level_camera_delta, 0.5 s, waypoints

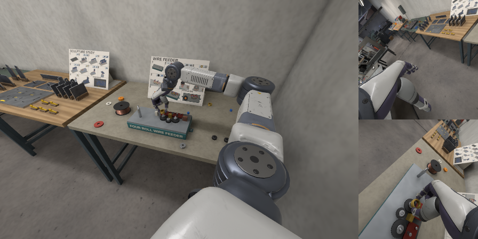R -91 402 564, 15 99 -4, -95 15 27, 13, tips 15 27 124, 15 64 125, 6 45 62, -10 43 56, -22 42 51. L -591 -66 -114, 0 100 0, 81 0 -58, 96, tips 15 12 123, 21 -106 124, 4 -106 125, -13 -107 122, -28 -104 102. Base. Head -55 40. Camera 508, 0 64 77, 100 0 0

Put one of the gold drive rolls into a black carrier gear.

R499511500499500500487t502524492i504477491m500500500r500500500l500500500 L500500500 B500500500 E500500
